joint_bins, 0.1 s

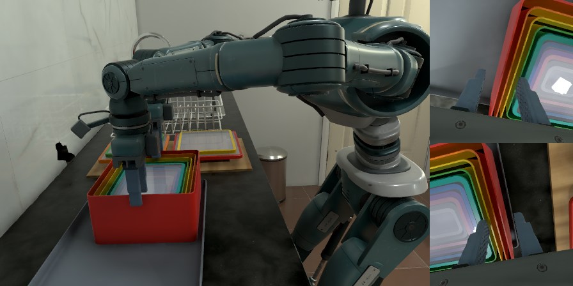R joints 94 -6 -94 55 -85 89 62, 521 73 115, 0 0 -100, -2 -100 0, 35. L joints 106 47 -112 83 -78 82 32, 527 299 115, 0 0 -100, -2 -100 0, 42. Torso joints 395. Base. Camera 394 890 415, -2 -94 -33, -100 3 -3

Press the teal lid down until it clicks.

128 128 128 128 128 128 128 81 128 128 128 128 128 128 128 98 128 128 128 128
